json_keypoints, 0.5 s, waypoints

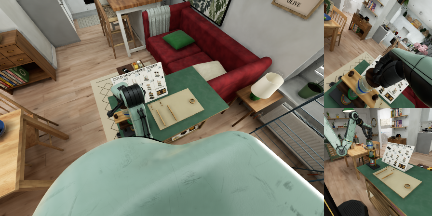R 504 -94 391, 14 -1 -99, 99 0 14, 7, tips 21 44 148, 31 69 150, 8 71 149, -14 52 68. Camera 84 -40 953, 40 -30 -86, -60 -80 0
{"arm": {"points": [486.8, -93.5, 509.5, 490.9, -94.4, 388.9, 517.4, -94.5, 392.7], "thumb": [20.6, 44.1, 148.4], "index": [30.8, 68.7, 149.6], "middle": [8.1, 71.2, 149.0], "ring": [-14.3, 52.1, 67.6]}}

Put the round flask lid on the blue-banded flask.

{"arm": {"points": [486.2, -93.3, 507.0, 494.1, -93.9, 386.8, 513.8, -93.9, 389.8], "thumb": [20.6, 54.1, 145.4], "index": [30.0, 64.5, 148.3], "middle": [7.9, 65.8, 146.7], "ring": [-14.3, 52.2, 67.7]}}
